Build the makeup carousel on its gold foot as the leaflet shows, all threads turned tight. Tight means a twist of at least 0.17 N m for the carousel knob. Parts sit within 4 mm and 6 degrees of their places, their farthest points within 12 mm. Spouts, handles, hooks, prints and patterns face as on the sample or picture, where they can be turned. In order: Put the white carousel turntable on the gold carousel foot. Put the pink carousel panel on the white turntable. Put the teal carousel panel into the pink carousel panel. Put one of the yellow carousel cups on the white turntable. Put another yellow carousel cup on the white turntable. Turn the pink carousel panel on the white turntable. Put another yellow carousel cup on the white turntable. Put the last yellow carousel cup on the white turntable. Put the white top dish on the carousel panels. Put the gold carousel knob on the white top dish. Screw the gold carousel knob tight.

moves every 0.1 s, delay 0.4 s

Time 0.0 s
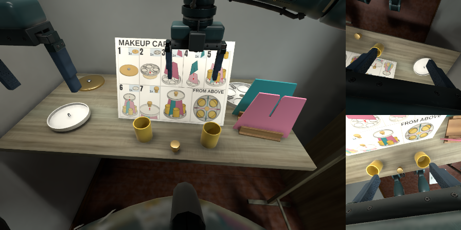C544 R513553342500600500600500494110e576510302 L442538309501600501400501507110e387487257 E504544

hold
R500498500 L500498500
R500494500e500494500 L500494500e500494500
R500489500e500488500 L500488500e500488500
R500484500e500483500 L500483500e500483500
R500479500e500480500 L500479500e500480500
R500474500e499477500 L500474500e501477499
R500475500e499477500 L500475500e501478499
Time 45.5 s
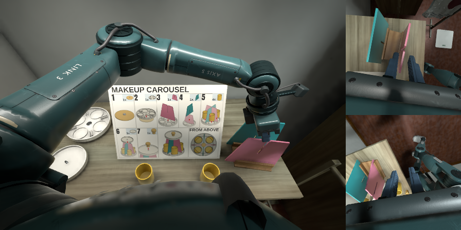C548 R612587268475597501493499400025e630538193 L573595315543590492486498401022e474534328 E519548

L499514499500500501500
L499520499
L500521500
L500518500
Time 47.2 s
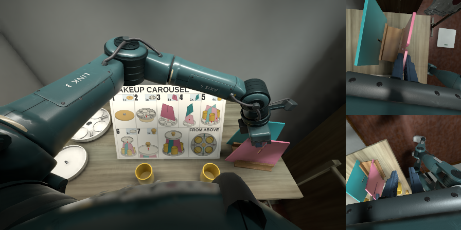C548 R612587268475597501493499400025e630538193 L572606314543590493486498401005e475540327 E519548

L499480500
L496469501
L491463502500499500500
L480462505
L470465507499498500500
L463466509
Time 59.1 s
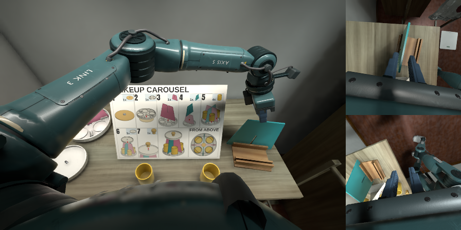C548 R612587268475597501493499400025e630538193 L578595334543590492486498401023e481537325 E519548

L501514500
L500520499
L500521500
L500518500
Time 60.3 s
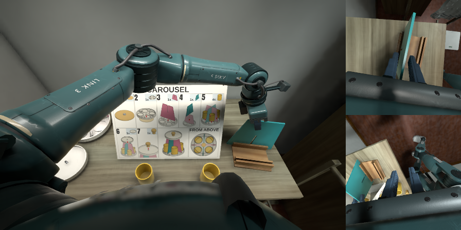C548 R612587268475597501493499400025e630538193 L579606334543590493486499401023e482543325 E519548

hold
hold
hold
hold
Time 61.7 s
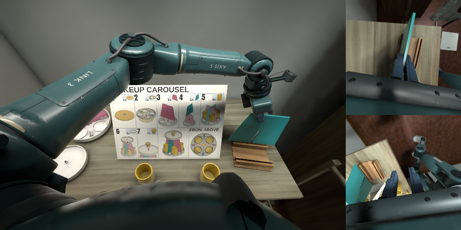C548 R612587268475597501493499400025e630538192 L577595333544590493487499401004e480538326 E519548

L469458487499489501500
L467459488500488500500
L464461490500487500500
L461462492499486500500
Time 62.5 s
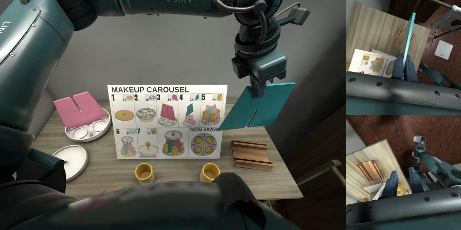C548 R612587268475597501493499400025e630538193 L553557322543590506516499401004e456511328 E519548

L452476503500481500500
L452478505499481500500e460490483
L451481507499481500500
L451484508500481501500
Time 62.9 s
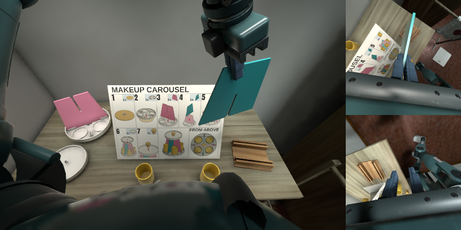C548 R612587268475597501493499400025e630538193 L534543321540590516539499408004e439502324 E519548

L451485509500481501500
L451487510499481500500
L450490511499481500500
L450493511500482500500e469509481
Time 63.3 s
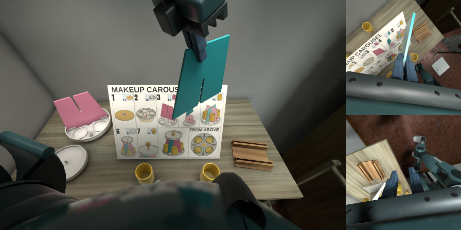C548 R612587268475597501493499400025e630538193 L512534324534590527563499423004e421498317 E519548

L449495512500481501500
L449497513499481501500
L450500514499481500500
L449503516500481500500
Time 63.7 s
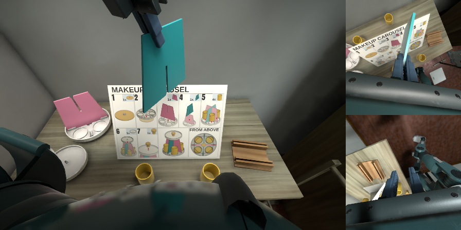C548 R612587268475597501493499400025e630538192 L491529328526590535583498444004e406501310 E519548

L448506516500481501500
L448508517500481501500
L449512518500482500500
L449515519500482500500
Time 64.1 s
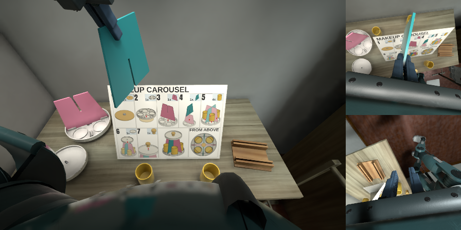C548 R612587268475597501493499400025e630538192 L469529334515590540595498469004e394508302 E519548

L449517520500482501500
L451518520500482501500
L452520520500483500500
L452521520500483500500
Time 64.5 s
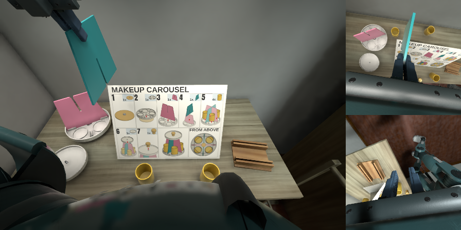C548 R612587268475597501493499400025e630538193 L446533342503590543600498497004e384519295 E519548

L451521520500483501500
L453520519500483501500
L461521516500486500500
L470522513500490500500
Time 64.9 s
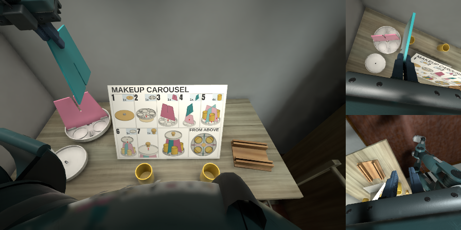C548 R612587268475597501493499400025e630538193 L425541350492591541597498523004e378529289 E519548

L482522508500494501500
L492520503500497501500
L498512501
hold
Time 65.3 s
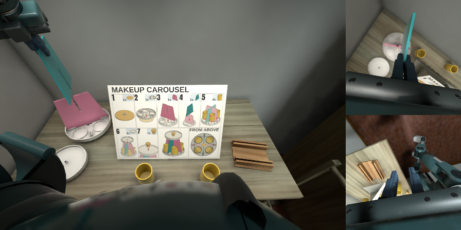C548 R612587268475597501493499400025e630538192 L406550358483591538590498545004e376535284 E519548

hold
hold
L501504500502500500500
L500508500
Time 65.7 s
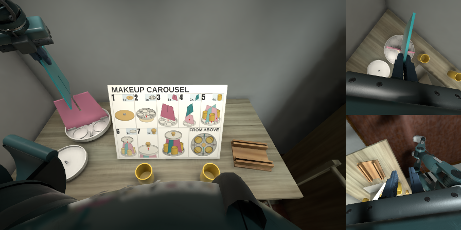C548 R612587268475597501493499400025e630538193 L403557359480591537588499548004e375537281 E519548

L500511500
L500511500501500501500
L500511500
L500512500500500500500
L500516500
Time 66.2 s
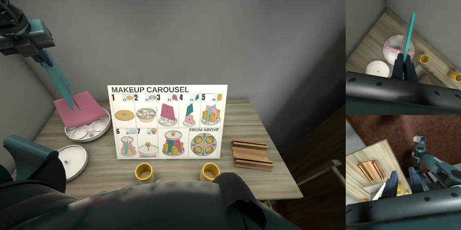C548 R612587268475597501493499400025e630538193 L403559359480590539588498548004e375538280 E519548

L500524500
L500532500
L500537500
L500539500
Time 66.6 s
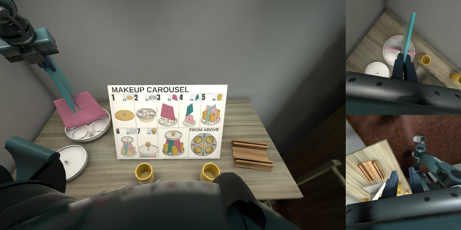C548 R612587268475597501493499400025e630538193 L403563360479589540588499548004e374539279 E519548

L500540500
L500539499
L500538499
L499532500
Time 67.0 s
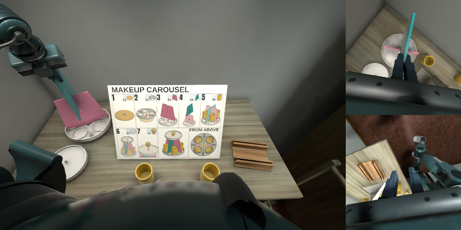C548 R612587268475597501493499400025e630538193 L403575360479589540588499548004e373540276 E519548

L499525500
L499514500
hold
hold
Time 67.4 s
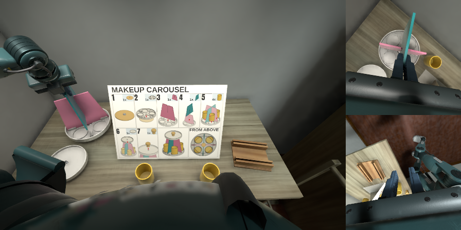C548 R612587268475597501493499400025e630538193 L403590360479589540588499548004e373540275 E519548

hold
hold
L499504500
L499506500
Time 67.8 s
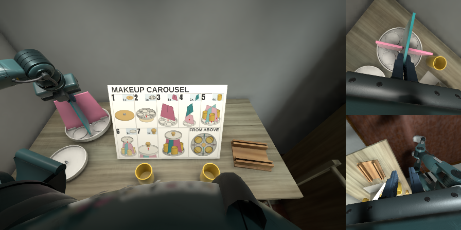C548 R612587268475597501493499400025e630538193 L403597360480590540588498548004e373540275 E519548

L499507500
L499507500499500500500
L499508500
L499508500
L500508500
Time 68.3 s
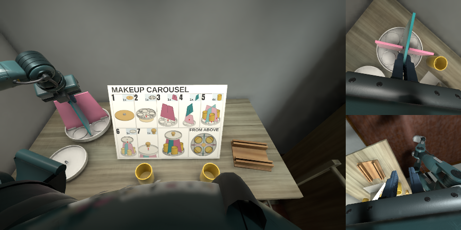C548 R612587268475597501493499400025e630538193 L402598360480590540588498548004e373540275 E519548

L500508500
L500507500
L500506500
hold
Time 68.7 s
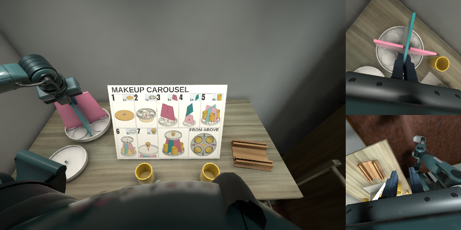C548 R612587268475597501493499400025e630538193 L402600360480590539588498548004e373540276 E519548

L499500500
hold
hold
hold
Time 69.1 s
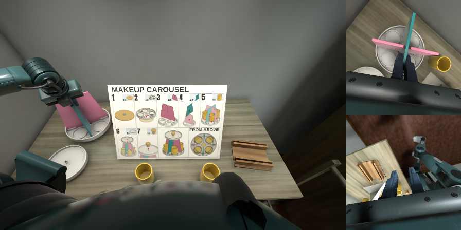C548 R612587269475597501493499400025e630538193 L402602360480590539588499548004e373540276 E519548

hold
hold
L500500500499500500516
hold
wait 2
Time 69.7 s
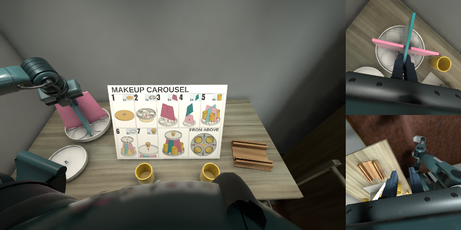C548 R612587268475597501493499400025e630538193 L402602360480590539588499548004e373540276 E519548

L500495501
L500487501
L502478499
L507471496500502500500
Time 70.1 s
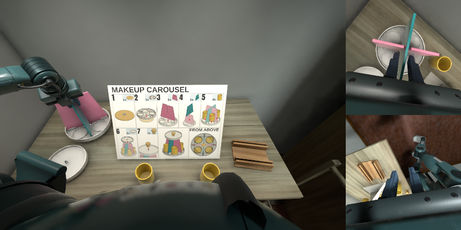C548 R612587268475597501493499400025e630538193 L402602360480590539588499548020e373540276 E519548

L517471492499506500500
L527474488499510500500
L536478485499513499540
L542480482498514499540
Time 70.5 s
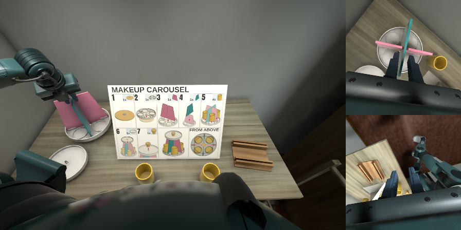C548 R612587268475597501493499400025e630538193 L403595360480590539588499548020e373540275 E519548

L547483480498516500540
L549486480498517500540
L550490481497517499534
L550495482497517499500
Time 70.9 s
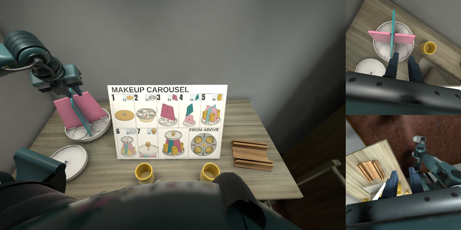C548 R612587268475597501493499400025e630538193 L416584354487591540594499533027e373539275 E519548

L551501482498518500500
L551506483498518500500
L551511484498517500500e520487534
L549515486498516500500e522485535
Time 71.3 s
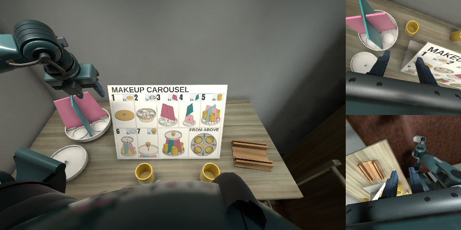C548 R612587268475597501493499400025e630538193 L437578345497592539600500509063e375537282 E519548

L548518487498516500500e526489536
L546523488498516500500
L545526489498515500500
L545527489498515500500
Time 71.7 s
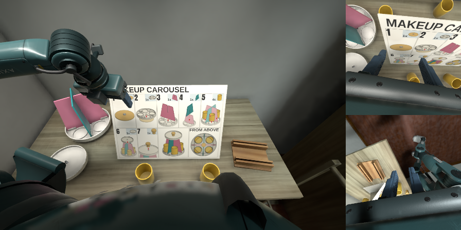C548 R612587268475597501493499400025e630538193 L460582338506593536598500482074e382533296 E519548

L544527488498515500500
L543527486499515500500e540508528
L543526483499516500500e544509525
L543525481498517501500e547510522
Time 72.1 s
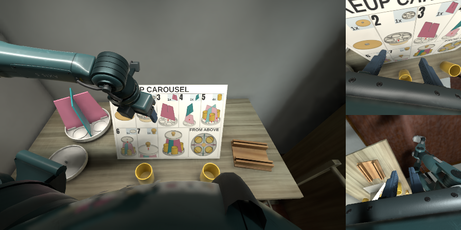C548 R612587268475597501493499400025e630538193 L480592333514594531592500460074e396530312 E519548

L543523479498517501500e546510519
L542521476499517501500e547511516
L541520473499517501500e548514511
L540520472499517501500e548515507
